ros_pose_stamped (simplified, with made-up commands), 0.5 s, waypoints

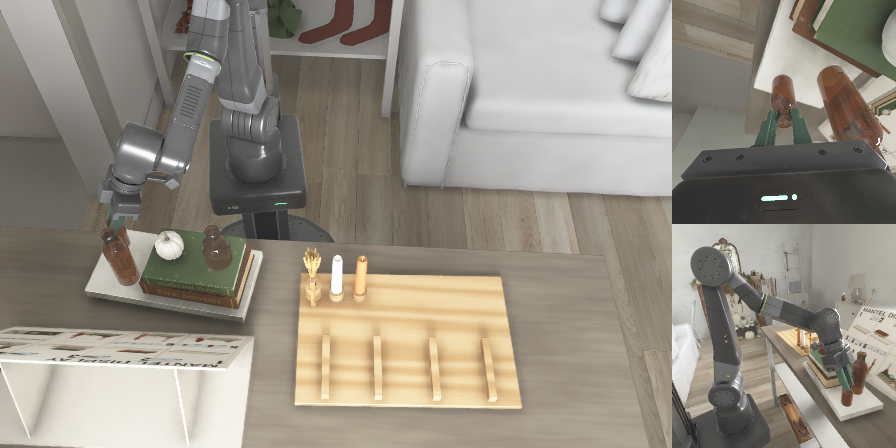R 396 -296 120, 9 -43 -90, 98 22 0, 21. Base. Camera 1216 51 1204, -57 9 -81, 12 99 2
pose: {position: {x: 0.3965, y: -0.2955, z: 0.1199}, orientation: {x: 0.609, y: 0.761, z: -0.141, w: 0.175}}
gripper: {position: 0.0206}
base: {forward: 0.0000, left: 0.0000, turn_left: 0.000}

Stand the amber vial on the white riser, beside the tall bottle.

pose: {position: {x: 0.3968, y: -0.2938, z: 0.1127}, orientation: {x: 0.607, y: 0.762, z: -0.144, w: 0.173}}
gripper: {position: 0.0129}
